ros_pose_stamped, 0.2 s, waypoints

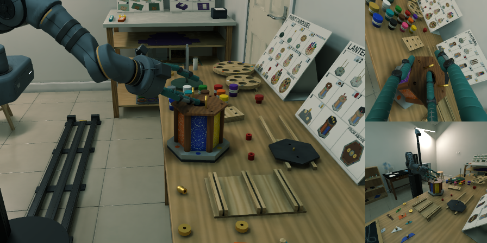R 682 -184 986, 74 50 -45, 37 25 90, 64. Base. Camera 561 -1157 1360, 9 90 -43, 99 -10 0
pose: {position: {x: 0.6824, y: -0.1839, z: 0.9862}, orientation: {x: 0.399, y: 0.751, z: 0.465, w: 0.247}}
gripper: {position: 0.0642}
base: {forward: 0.0000, left: 0.0000, turn_left: 0.000}

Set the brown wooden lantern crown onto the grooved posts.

pose: {position: {x: 0.6824, y: -0.1839, z: 0.9852}, orientation: {x: 0.400, y: 0.751, z: 0.464, w: 0.247}}
gripper: {position: 0.0750}
base: {forward: 0.0000, left: -0.0002, turn_left: 0.000}
